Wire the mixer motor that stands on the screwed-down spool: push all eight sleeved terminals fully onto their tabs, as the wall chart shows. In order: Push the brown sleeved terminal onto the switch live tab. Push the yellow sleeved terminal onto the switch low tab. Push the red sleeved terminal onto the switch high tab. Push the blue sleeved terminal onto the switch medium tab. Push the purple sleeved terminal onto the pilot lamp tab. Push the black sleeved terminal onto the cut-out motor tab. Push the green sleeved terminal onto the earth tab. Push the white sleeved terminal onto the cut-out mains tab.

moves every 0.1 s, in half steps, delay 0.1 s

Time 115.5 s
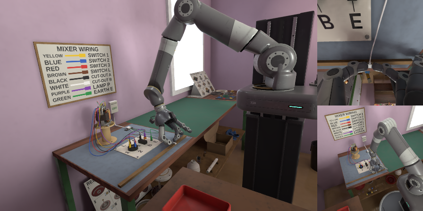C514 R511601456530593477565498576009t500483658i530622660m500515660r470623659e533451450

Rt500505500m500495500
Rm500495500
Rt500504500m500495500
Rt500501499i500503497m500497498r500501499
Rt500503497i500500499m500493495r500498501
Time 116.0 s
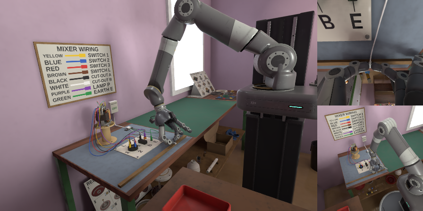C514 R510601456530593477565498576003t500486659i530621660m500512661r470623659e533451450

Rt500506495i500496503m500489492r500494505
Ri500494505m500488493r500492506
Rt500507496i500494504r500493505
R500494500i500496503r500495503
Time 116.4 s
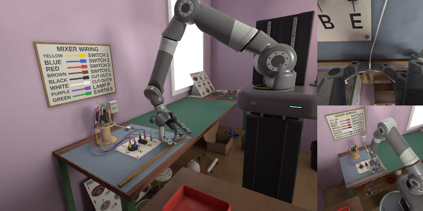C514 R511601456530593477565498576003t500485658i530614666m500512660r470613667e533451450

R500486500i500495503r500499501
R500474500i500494504r500501499
R500466500
R502466498i500495503
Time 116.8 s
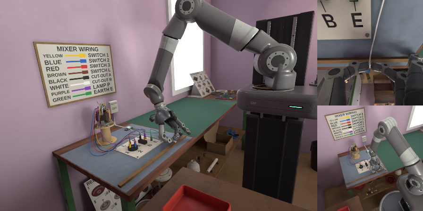C514 R510597456530593477565498576003t500485658i530608670m500511660r470606672e535447449

R500474500
R500486500
Rt500508495i500497502r500505497
hold
